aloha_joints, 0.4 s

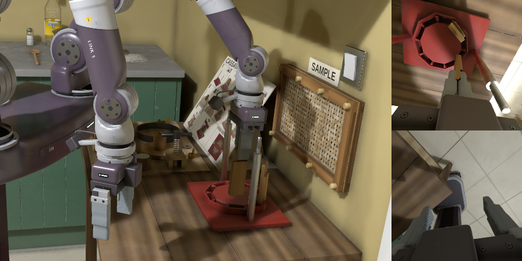R joints -7 3 44 118 0 15 7, 312 -159 142, 0 0 -100, 0 -100 0, 94. L joints 2 30 21 89 0 40 31, 482 204 170, -1 0 -100, 54 -84 -1, 7. Torso joints 752. Base. Camera 653 -962 624, -23 92 -33, 96 26 7
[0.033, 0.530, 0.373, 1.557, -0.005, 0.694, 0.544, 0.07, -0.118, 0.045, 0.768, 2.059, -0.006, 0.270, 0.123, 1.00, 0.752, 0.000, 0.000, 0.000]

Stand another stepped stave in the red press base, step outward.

[0.063, 0.679, 0.330, 1.392, -0.008, 0.737, 0.787, 0.00, -0.118, 0.043, 0.768, 2.060, -0.004, 0.270, 0.122, 1.00, 0.752, 0.000, 0.000, -0.001]
